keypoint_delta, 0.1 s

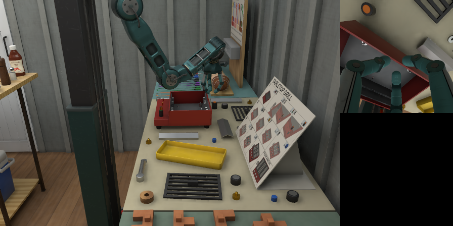R 191 482 1415, -2 100 -2, 9 -2 -100, 26, tips 0 -21 152, 18 11 152, -19 11 152. Base. Camera 627, -1 39 92, 100 3 0

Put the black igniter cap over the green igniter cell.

R497499500500499505501499496t500500500i500500500m500500500 B516500500
